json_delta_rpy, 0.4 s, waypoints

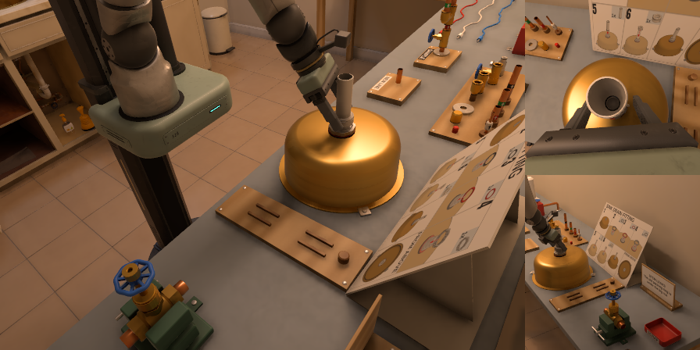R 472 191 154, 51 15 -85, 28 -96 0, 74. Camera 790 -402 584, -52 53 -67, 77 63 -10

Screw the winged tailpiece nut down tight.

{"arm": {"position": {"x": 2.6, "y": -1.1, "z": 0.8}, "rotation": {"roll": 0.3, "pitch": 0.1, "yaw": 50.9}, "grip": 0.68}}
